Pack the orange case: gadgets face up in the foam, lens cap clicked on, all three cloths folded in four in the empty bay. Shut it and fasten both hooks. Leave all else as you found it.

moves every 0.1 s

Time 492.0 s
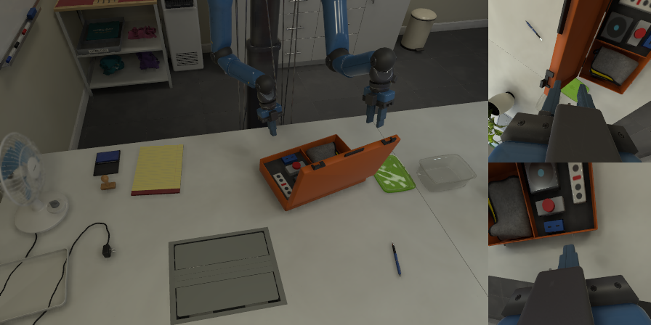C547 R530750523519595477410508458000e473697602 L616700482509597477449524583034e596683563

R478507507497501502500 L479498472506505501500
R482506505497501502500 L480501473506505501500
R486506504497500502500 L481505474506504502500
R490506504498500501500 L482508475507503503500
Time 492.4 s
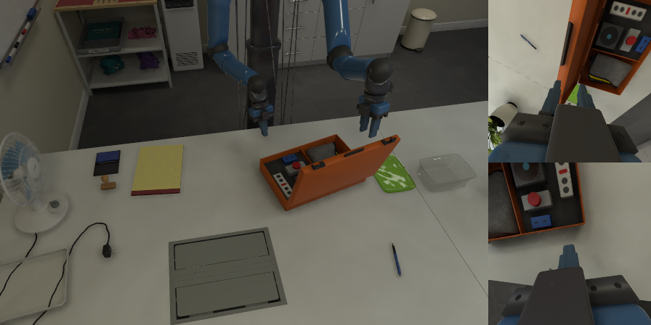C547 R521753526516595473409504458000e469696610 L607700470506599487455515588034e593673551

R491505503498501501500 L482508475508503503500
R491505503498501502500 L482508476508503503500
R493504502498501501500 L485507482506502503500
R495503502 L489504487504501502500
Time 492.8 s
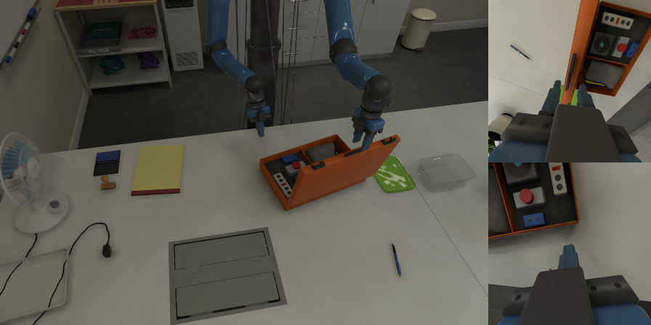C547 R518755527514594470409501459000e467695613 L600704460502600498458503591034e591660539

R497501501499500501500 L494502494501501501500
hold
R500500501500500500500 L501500501
hold
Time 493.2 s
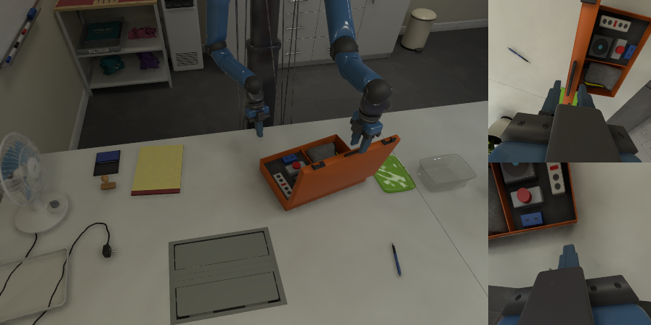C547 R517755527514594469409500459000e467695613 L598705458501600500459501591034e591658537

L500500500501500501491
L499503500503500501500
L499507501504500502485
L499509501505500503500
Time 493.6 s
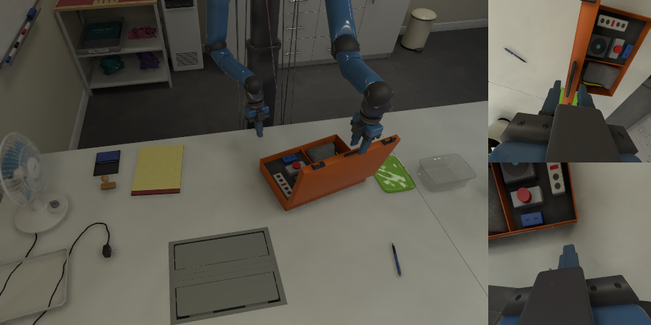C547 R517755527514594469409500460000e467695613 L598706458499600503459496591030e592655536

L500509502506500502484
R501499500 L500507502504500502500
L499505502502500501497
L500504501502500501500
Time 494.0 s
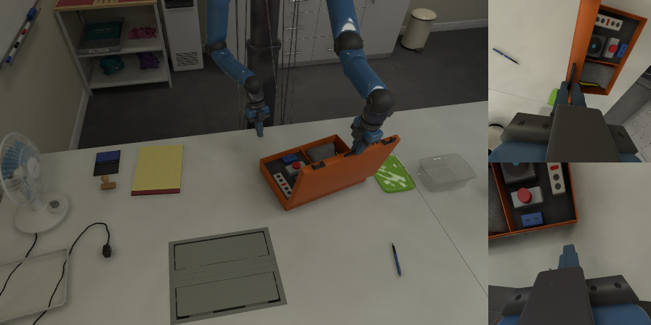C547 R517755527514594469409500459000e467695613 L598710459496599509459490591011e592650533

L500503501
hold
hold
hold
L500500500500500500503
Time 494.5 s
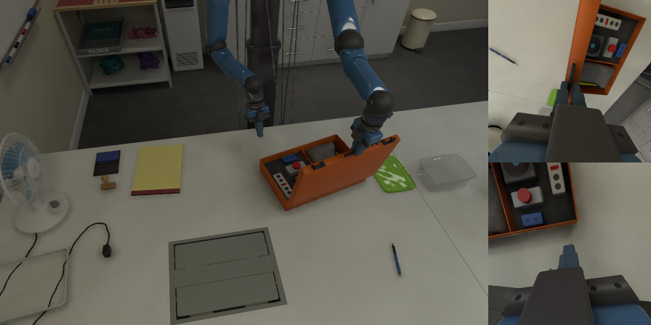C547 R517755527514594469409500459000e467695613 L597711459495599511460488591011e593649532

hold
hold
hold
L500499500500500500497
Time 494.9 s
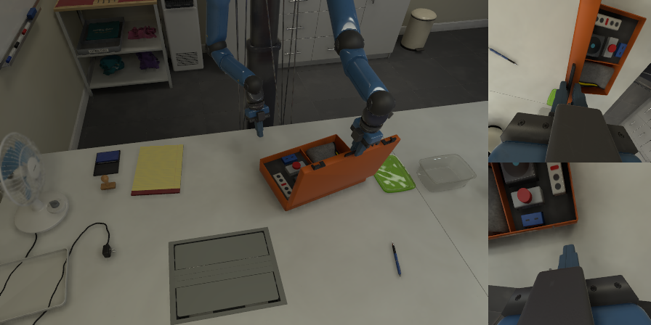C547 R517755527514594469409500459000e467695613 L597711459495599511460488591014e593649532

hold
hold
hold
hold
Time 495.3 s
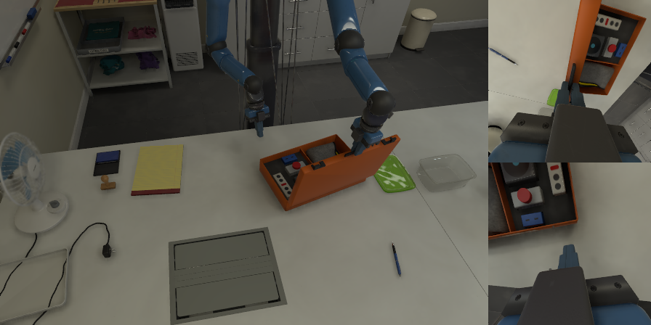C547 R517755527514594469409500459000e467695613 L597711459495599511460488591008e593649532

hold
L501500501
hold
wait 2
L499499503499500499500
